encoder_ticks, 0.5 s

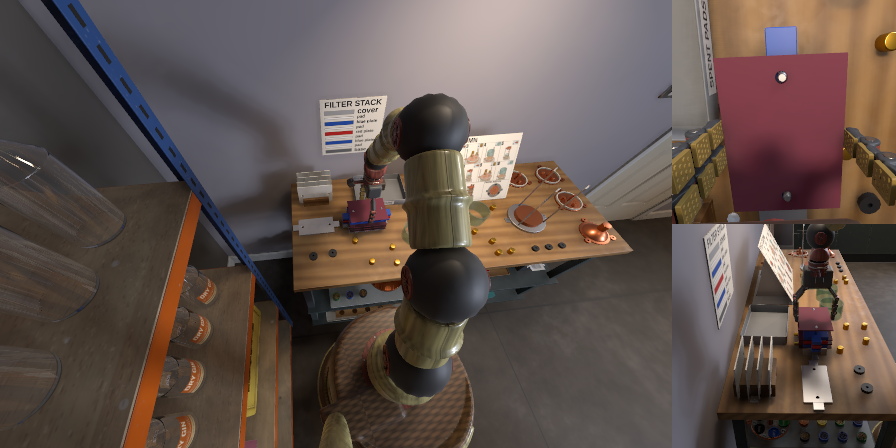R joints 17 21 32 89 0 38 86, 582 -168 109, 0 0 -100, -98 22 0, 111. Torso joints 265. Base. Camera 46 165 925, 52 -19 -83, -34 -94 0
2242,2286,2408,3060,2049,2484,3021,111,265,0,0,2048

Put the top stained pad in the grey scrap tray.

2268,2345,2346,2957,2049,2594,3004,108,265,0,0,2048
